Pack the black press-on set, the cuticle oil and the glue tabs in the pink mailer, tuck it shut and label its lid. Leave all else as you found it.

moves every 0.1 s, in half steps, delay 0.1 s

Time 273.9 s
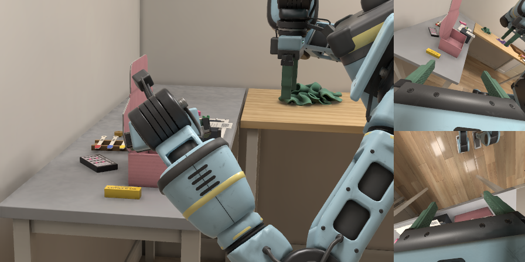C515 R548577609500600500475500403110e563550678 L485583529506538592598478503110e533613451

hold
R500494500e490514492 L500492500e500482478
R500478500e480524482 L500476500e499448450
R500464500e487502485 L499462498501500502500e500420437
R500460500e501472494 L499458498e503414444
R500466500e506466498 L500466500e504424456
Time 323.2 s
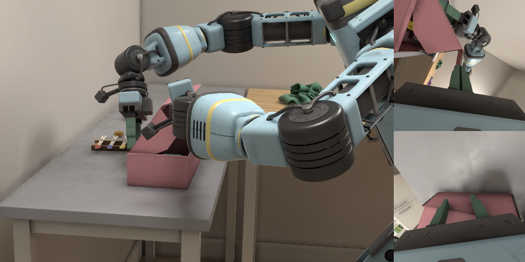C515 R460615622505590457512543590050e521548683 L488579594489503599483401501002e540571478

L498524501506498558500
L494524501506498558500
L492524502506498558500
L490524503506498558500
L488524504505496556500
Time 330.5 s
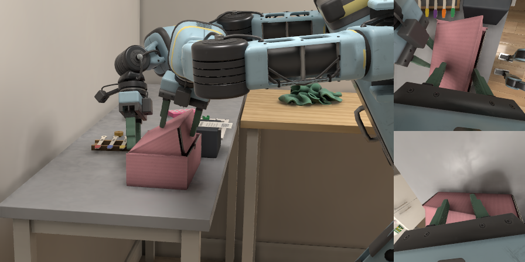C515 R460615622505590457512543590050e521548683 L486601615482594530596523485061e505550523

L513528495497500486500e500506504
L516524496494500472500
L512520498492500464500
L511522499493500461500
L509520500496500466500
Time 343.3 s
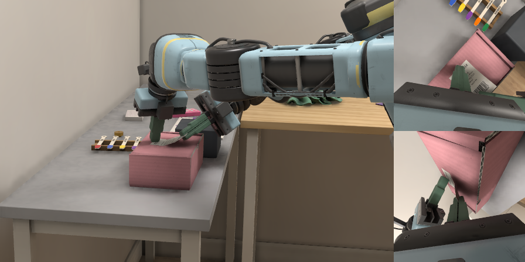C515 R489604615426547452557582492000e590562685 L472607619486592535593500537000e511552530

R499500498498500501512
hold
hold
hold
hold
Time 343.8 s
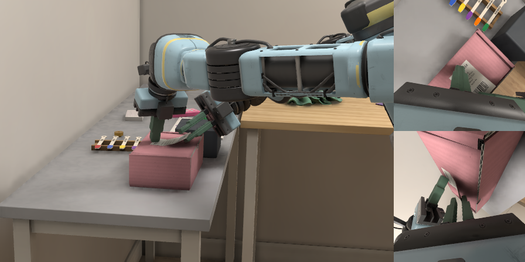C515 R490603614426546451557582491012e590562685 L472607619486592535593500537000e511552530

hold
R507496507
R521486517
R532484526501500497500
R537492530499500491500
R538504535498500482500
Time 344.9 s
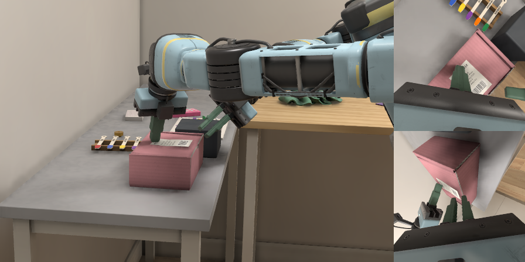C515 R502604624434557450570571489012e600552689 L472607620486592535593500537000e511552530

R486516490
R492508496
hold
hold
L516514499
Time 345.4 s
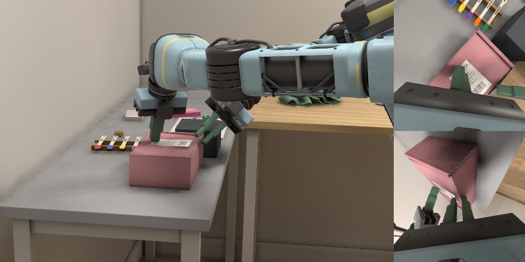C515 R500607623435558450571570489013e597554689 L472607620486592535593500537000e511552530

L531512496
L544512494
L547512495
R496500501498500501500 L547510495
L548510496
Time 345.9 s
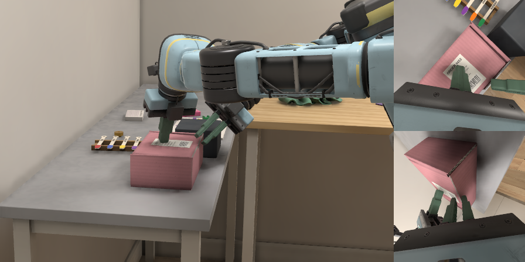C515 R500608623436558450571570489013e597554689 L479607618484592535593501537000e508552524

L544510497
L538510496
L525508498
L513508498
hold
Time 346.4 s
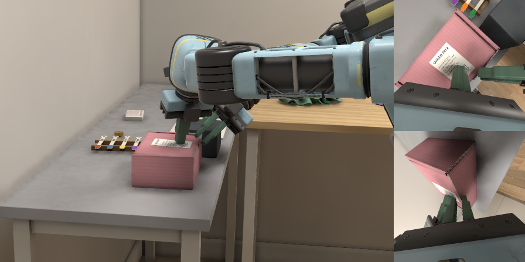C515 R500608623436558450571570489013e596554689 L487608617485592535593501537000e506552522

hold
L500500500500500500500
hold
hold
hold
R515486512502500499538 L500500500500500500540
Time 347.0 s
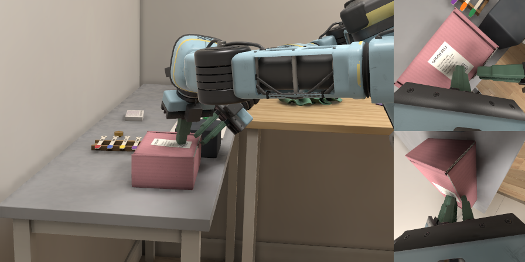C515 R499608623435558450571570489012e596554689 L487608617485592535593501537000e506552522

R528470524503500498500 L500498500500500500540
R534450528509498492500 L502482499499500498540
R531434525515498483500 L504462495498500497529
R529426521519498478500 L504448473
R526428516520496477500 L502446446
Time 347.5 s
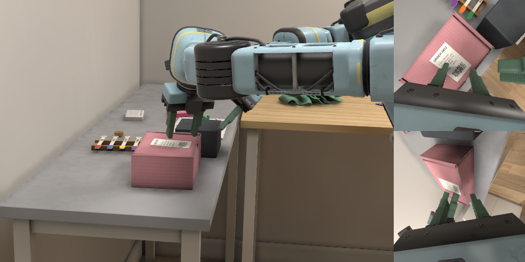C515 R508593629443569456578562496050e605546690 L488601615486593534593500537050e505548519

R518442512516496482500 L500446422
R510462508513498487500 L501452410
R505482504 L503458411
R501494502 L502462421
L501472441
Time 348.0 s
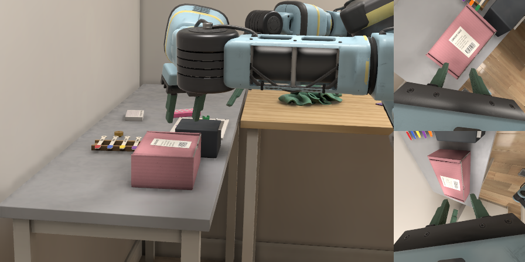C515 R510584631451578462584554503050e603543690 L488588593486593535593500537050e498542497

L501482463
L500492483
L499498496500500500500
hold
hold
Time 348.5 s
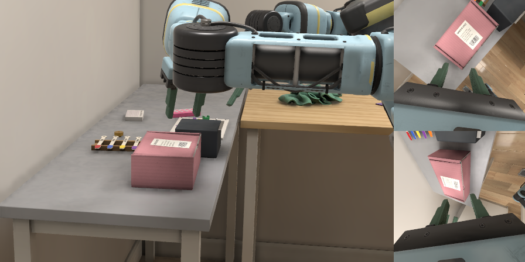C515 R510584631451578462584554503050e603543690 L488585588486593535593500537050e497541492

hold
hold
hold
hold
hold
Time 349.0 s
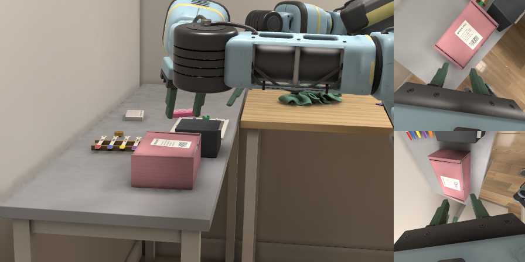C515 R510584631451578462584554503050e603543690 L488585588486593535593500537050e497541492

done
